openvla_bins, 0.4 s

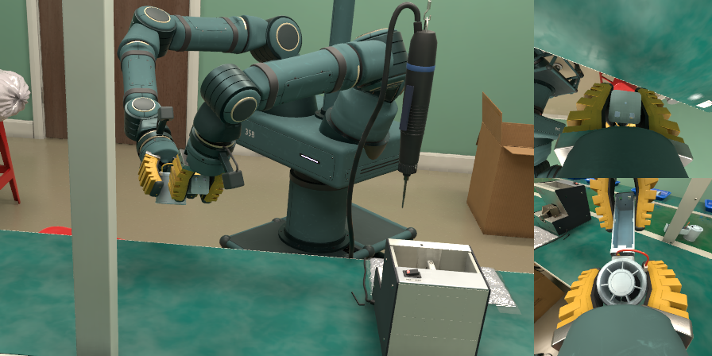R -162 17 1223, 39 66 -64, -82 -6 -57, 51. L -120 21 1139, -34 73 59, -90 -6 -44, 27. Camera 615, 7 -92 -38

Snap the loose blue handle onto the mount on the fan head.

128 128 128 128 128 128 122 131 127 123 127 127 128 15
